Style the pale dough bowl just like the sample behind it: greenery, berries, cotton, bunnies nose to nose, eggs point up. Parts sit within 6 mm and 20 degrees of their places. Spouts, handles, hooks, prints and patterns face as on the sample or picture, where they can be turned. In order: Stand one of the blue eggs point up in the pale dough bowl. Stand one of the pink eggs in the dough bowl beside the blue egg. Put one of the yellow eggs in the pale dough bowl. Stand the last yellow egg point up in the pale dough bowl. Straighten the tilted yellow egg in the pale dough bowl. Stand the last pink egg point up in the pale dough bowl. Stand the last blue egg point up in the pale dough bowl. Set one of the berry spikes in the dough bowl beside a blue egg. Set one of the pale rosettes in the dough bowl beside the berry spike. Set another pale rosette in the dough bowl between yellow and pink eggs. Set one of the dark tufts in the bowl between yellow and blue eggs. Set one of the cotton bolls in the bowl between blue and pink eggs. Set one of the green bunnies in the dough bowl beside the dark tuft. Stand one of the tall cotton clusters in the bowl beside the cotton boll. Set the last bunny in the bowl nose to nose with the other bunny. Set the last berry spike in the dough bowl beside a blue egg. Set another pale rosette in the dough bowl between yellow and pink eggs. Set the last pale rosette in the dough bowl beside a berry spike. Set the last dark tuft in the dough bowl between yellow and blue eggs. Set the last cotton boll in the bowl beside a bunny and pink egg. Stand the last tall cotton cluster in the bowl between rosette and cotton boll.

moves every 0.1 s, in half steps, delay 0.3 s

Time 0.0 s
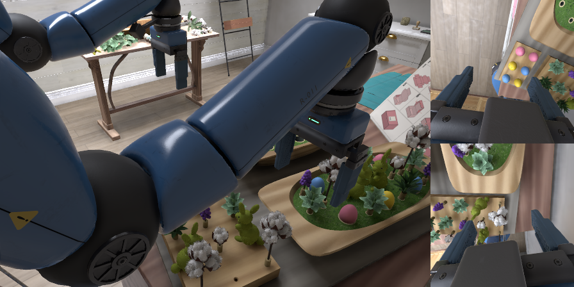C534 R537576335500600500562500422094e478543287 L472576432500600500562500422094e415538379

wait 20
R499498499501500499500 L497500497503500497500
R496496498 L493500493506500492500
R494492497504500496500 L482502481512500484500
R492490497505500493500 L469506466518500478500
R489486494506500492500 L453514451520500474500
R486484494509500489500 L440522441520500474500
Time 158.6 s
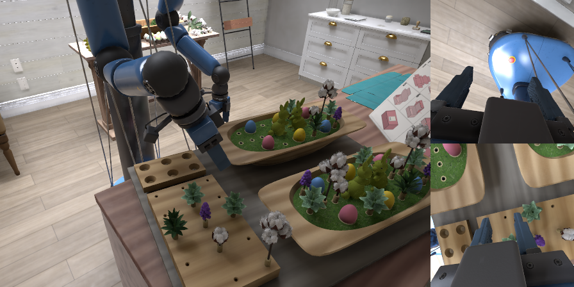C534 R503598373542589517538500408039e437565429 L507667528500600500441500419094e452564565

R492516466
R496508487
hold
hold
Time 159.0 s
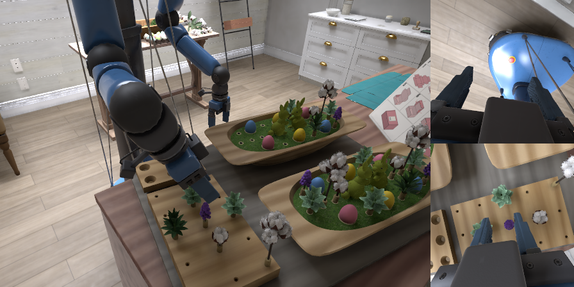C534 R498602355546587518536500407039e438560417 L507667528500600500441500419094e452564565

hold
R500512500502500499497
R501528502
R503546501
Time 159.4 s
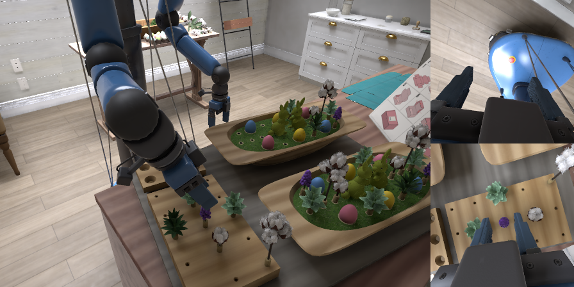C534 R498603354547587517536499407039e438559416 L507668528500600500441500419094e452564565

R501558502500500500497
R500548500
R500532500
R500514500
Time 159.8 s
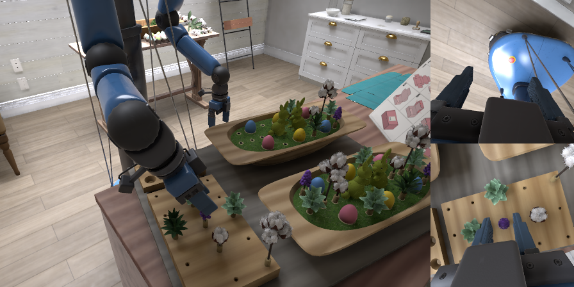C534 R498609354547586518536500407036e438559416 L507667528500600500441500419094e452564565

hold
hold
R500500500500500500497
hold
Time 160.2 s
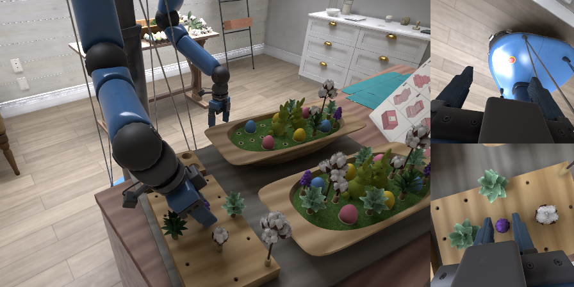C534 R498617354547586518536500407033e438559416 L507667528500600500441500419094e452564565

hold
hold
R498498501500500500497
hold
R500500500500500500497
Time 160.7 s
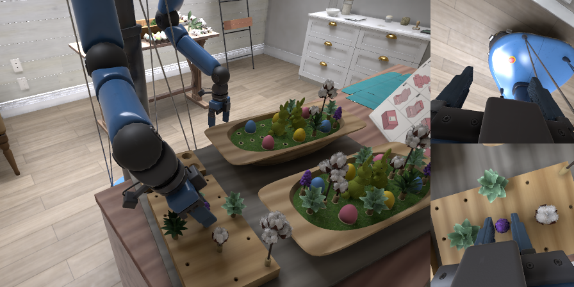C534 R498617354547586518536500407030e438559416 L507668528500600500441500419094e452564565

hold
R500500500500500500497
hold
hold
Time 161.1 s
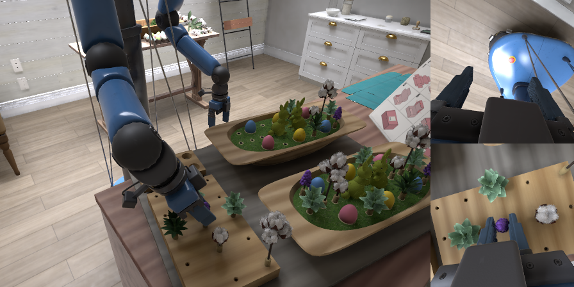C534 R498617354547586518536500407024e438559416 L507667528500600500441500419094e452564565

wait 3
R500486500
R501470502499500503500
R502452504
R504438512500500500500
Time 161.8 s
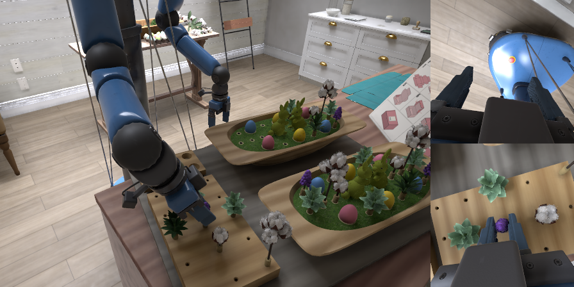C534 R498617354547586518536500407023e438559416 L507668528500600500441500419094e452564565

R510434538
R519438564500502500500
R524450584
R528464596502502499500
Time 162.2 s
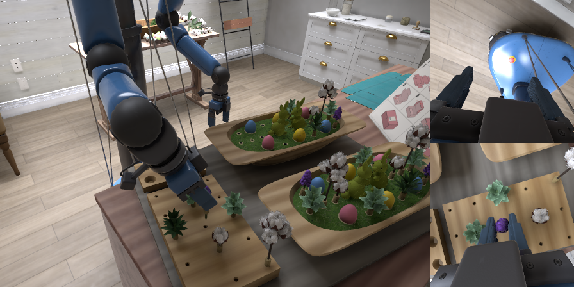C534 R499605356546587518536500407023e438560417 L507667528500600500441500419094e452564565

R530476601502502499500
R530482601502502499500
R529488602502504499500
R530492604
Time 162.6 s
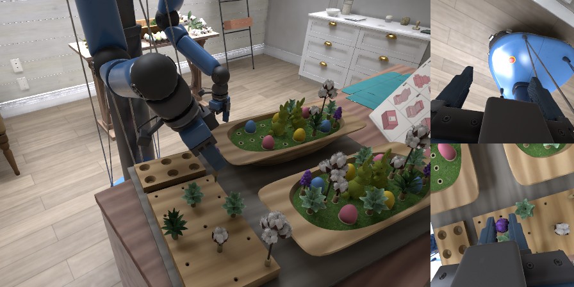C534 R504595375547587517534500406023e436565429 L507668528500600500441500419094e452564565

R531494603500502500500
R530496601500502500500
R530498604502502499500
R530502601502504499500
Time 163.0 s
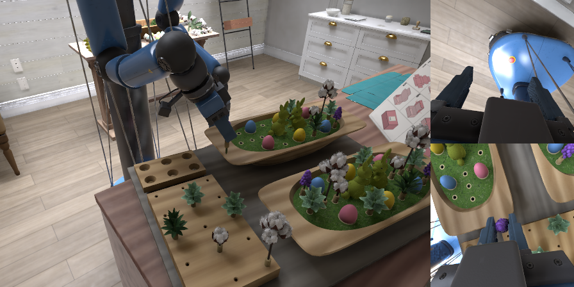C534 R511593397547587516532500405023e433569442 L507667528500600500441500419094e452564565

R528508596
R525512586502502499500
R516518559
R508520530
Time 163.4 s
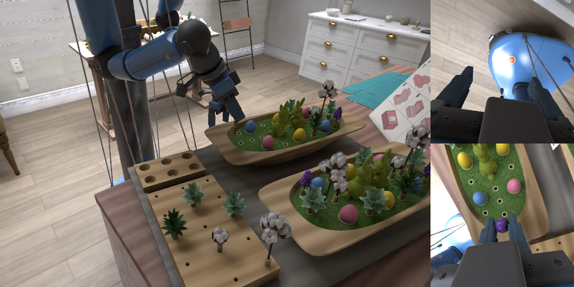C534 R517593420547587514529500404023e428571451 L507668528500600500441500419094e452564565

R504514512
R501504502500500500500
hold
hold
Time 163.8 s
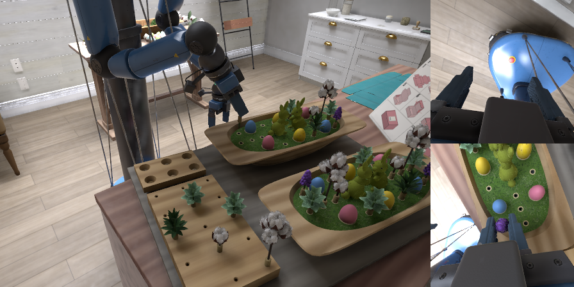C534 R520597431547587514528500404023e424571455 L507668528500600500441500419094e452564565

R500506500
R502514499
R502522499
R500524500
R500526500
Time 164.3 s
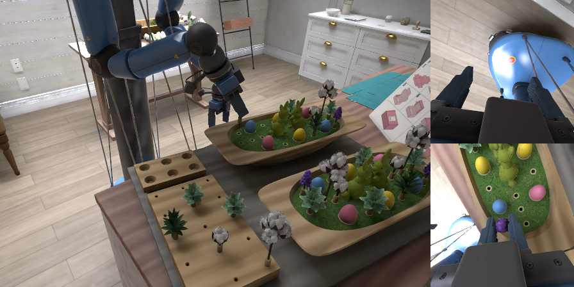C534 R520598431547587514528500404023e424571455 L507667528500600500441500419094e452564565

R500526500
R500522500
R498514501500500500516
hold
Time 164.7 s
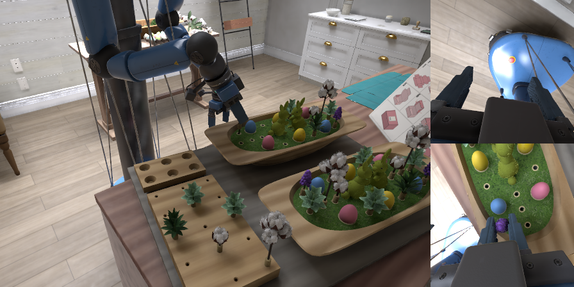C534 R521603431547587514528500404023e423571456 L507667528500600500441500419094e452564565

R500502500
hold
hold
hold
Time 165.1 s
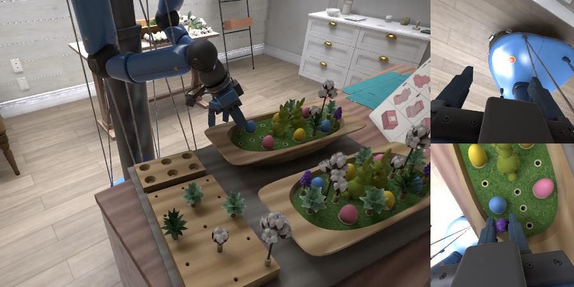C534 R521606431547587514528500404030e422571456 L507668528500600500441500419094e452564565

hold
hold
hold
hold
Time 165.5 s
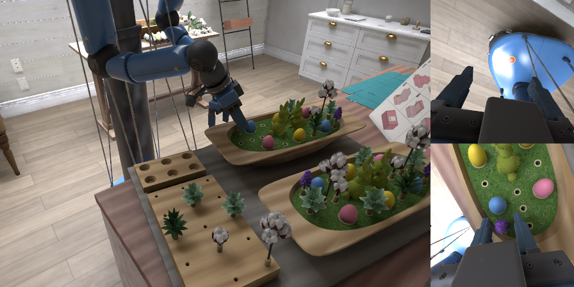C534 R521607431547587514528500404039e422571456 L507668528500600500441500419094e452564565

hold
hold
hold
hold
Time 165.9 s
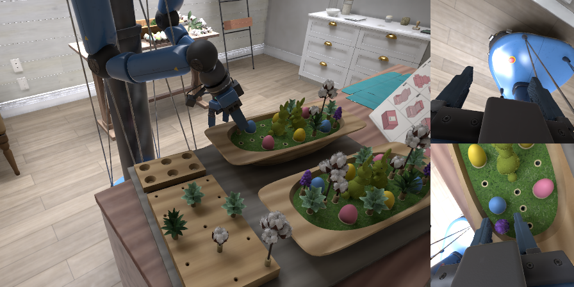C534 R521606431547587514528500404039e422571456 L507667528500600500441500419094e452564565

hold
hold
hold
hold
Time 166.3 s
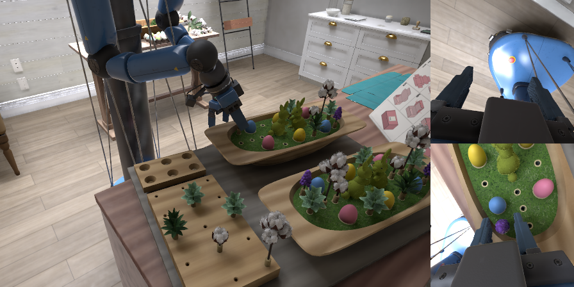C534 R521606431547587514528500404039e422571456 L507668528500600500441500419094e452564565

R500486500
R500470500
R499452498
R498440496500502500500
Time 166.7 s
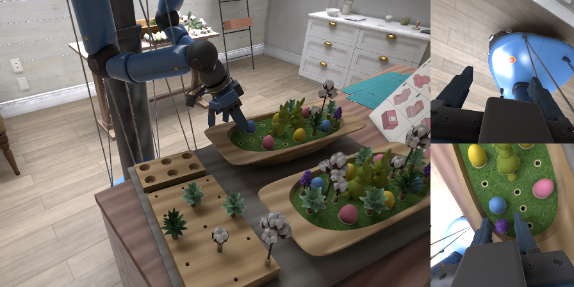C534 R521606431547587514528500404039e422571456 L507667528500600500441500419094e452564565

R492446484500510500500
R486464467498520501500
R480480452499528503500
R477492445501532502503
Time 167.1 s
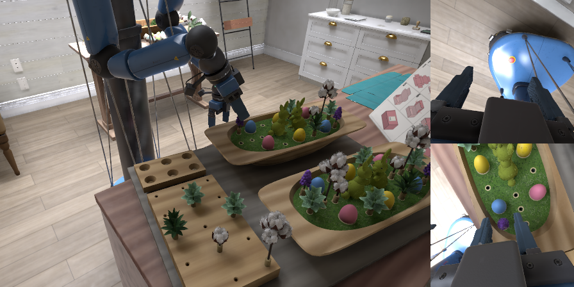C534 R520597430548587514528500404039e424571455 L507668528500600500441500419094e452564565

R473500442501534502500
R472504440499534503500
R472506440499534503500
R473508442499536503500
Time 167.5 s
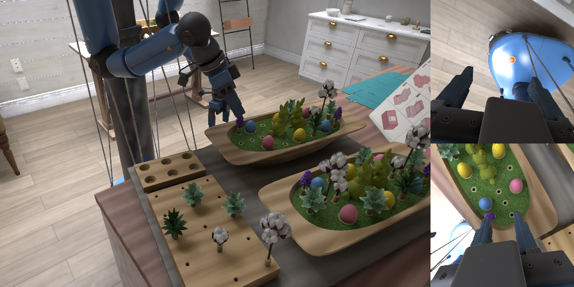C534 R516591421548587504509500400039e424571455 L507668528500600500441500419094e452564565

R473510442499536503500
R472510440499534503500
R470512441501534502500
R470512441501536502500
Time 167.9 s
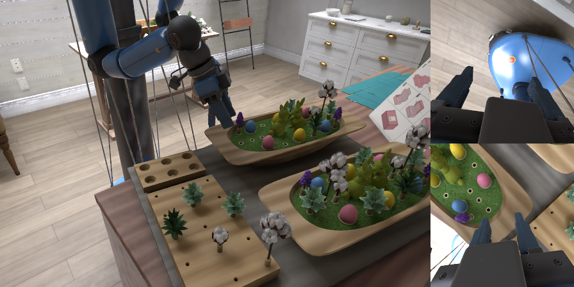C534 R510593408546588492482500402042e423571455 L507667528500600500441500419094e452564565

R472512440499536503500
R473512442501534502500
R471514443501534502500
R470516441501536502500
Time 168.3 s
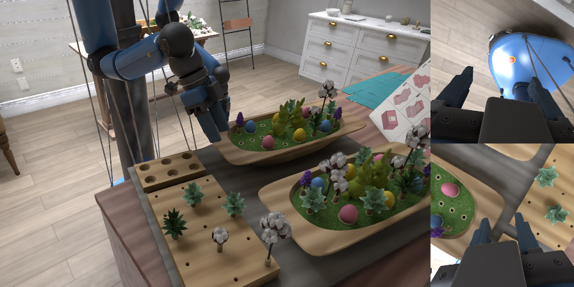C534 R504595394541589480456500410042e423571454 L507667528500600500441500419094e452564565

R470516444501536502500
R470516444501534502500
R473518446501532502500
R477522454501530502500
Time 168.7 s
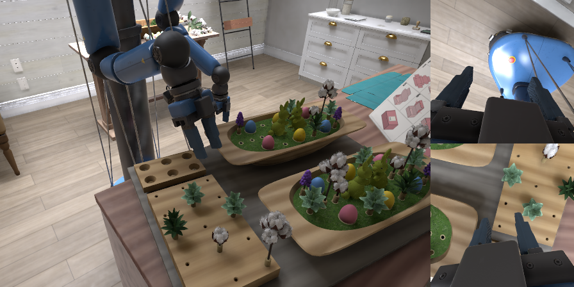C534 R498599381533590471434500425042e425571452 L507668528500600500441500419094e452564565

R481520467501520502500
R488516481500512500500
R494510492498506501500
hold
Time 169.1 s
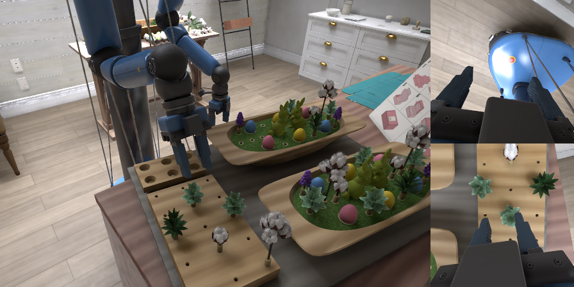C534 R492603370524591465418500443042e427571449 L507667528500600500441500419094e452564565

R500498500500500500500
hold
R500500500500500500497
R501506502500502500500
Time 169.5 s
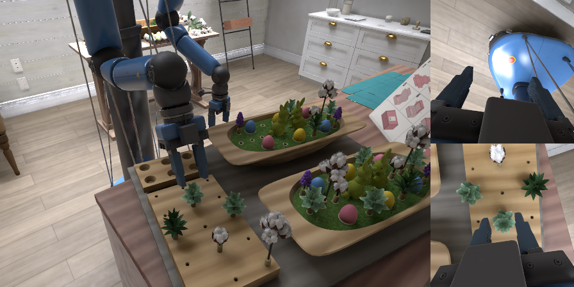C534 R490605367522591464415500448042e427571448 L507667528500600500441500419094e452564565

R501512502500504500500
R502518499500508500500
R500522500500510500497
R500520500500510500500
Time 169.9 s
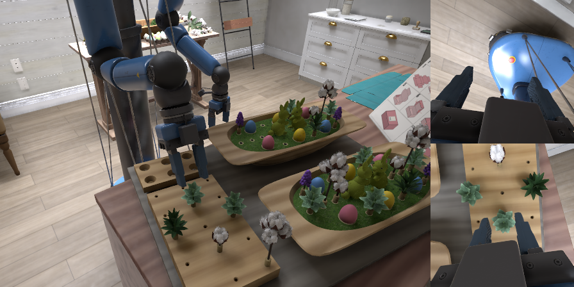C534 R490606367522591464414500449042e427571448 L507667528500600500441500419094e452564565

R500514500502506499497
hold
R500500500
R500500500500500500497
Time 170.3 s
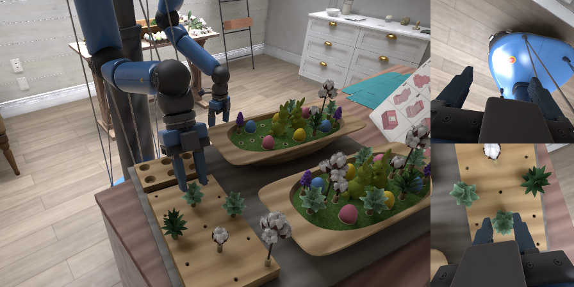C534 R490610367519591462411500455036e427571449 L507667528500600500441500419094e452564565

hold
R500500500498500501497
hold
R500498500500500500497
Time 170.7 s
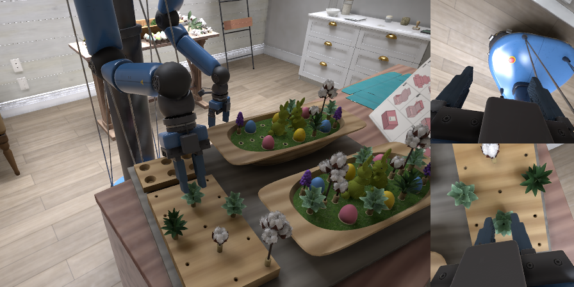C534 R490611367519591463410501455030e427571448 L507667528500600500441500419094e452564565

R500498500
R500500500500500500497
hold
R500500500500500500497
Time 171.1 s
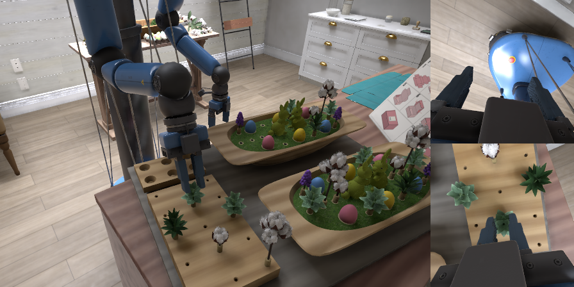C534 R490611367519591462410500455024e427571449 L507668528500600500441500419094e452564565

hold
R500498500500500500497
hold
hold
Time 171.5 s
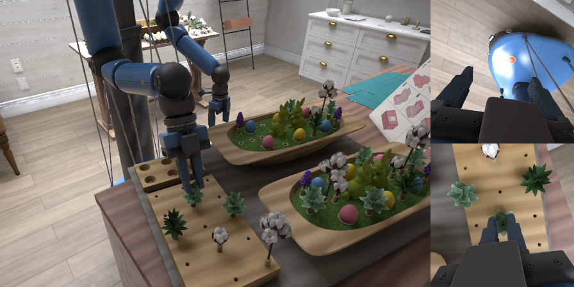C534 R490611367519591462410500455019e427571448 L507667528500600500441500419094e452564565

hold
R500500500500500500497
R500498500
R500486500
R501472502
R504456503
R513444504
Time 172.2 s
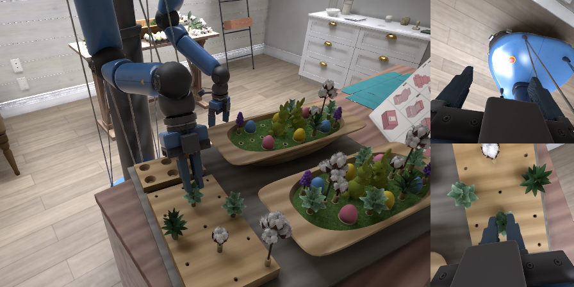C534 R490611367519591462410500455017e427571448 L507668528500600500441500419094e452564565

R540442513500496500500
R568446524500494500500
R585456536500492500500
R591464544500490500500
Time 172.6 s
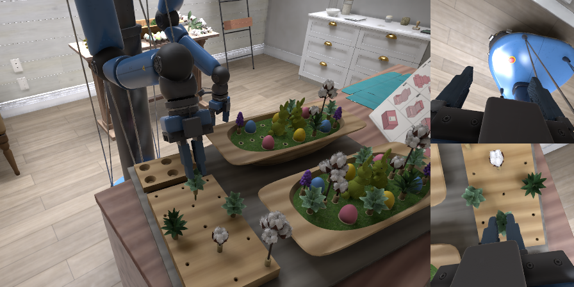C534 R493600368519591462411500455017e429570447 L507667528500600500441500419094e452564565

R591472548500490500500
R589478554502490499500
R587482562502490499500
R584484565500490500500
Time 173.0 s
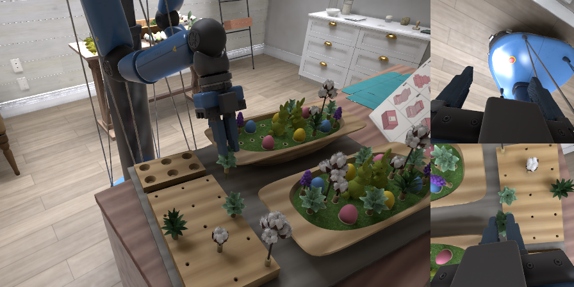C534 R511591376521590463414500449017e438568443 L507668528500600500441500419094e452564565

R580486570500490500500
R575488574502490499500
R572494580502488499500
R568498582500488500500
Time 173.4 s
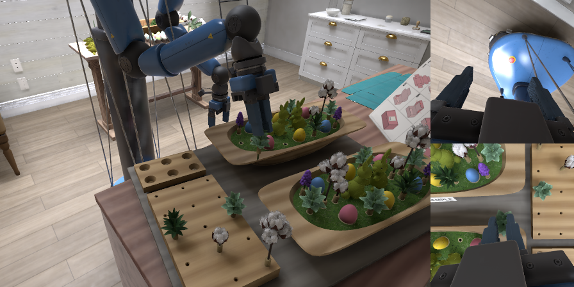C534 R530587390524591465418500443017e449565442 L507667528500600500441500419094e452564565

R558506580500490500500
R547516572500492500500
R531522549
R514524524501498497500
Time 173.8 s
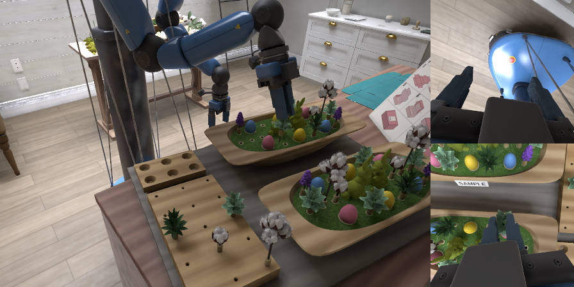C534 R546586408526591467423499437017e458562446 L507667528500600500441500419094e452564565

R504516507
hold
hold
hold
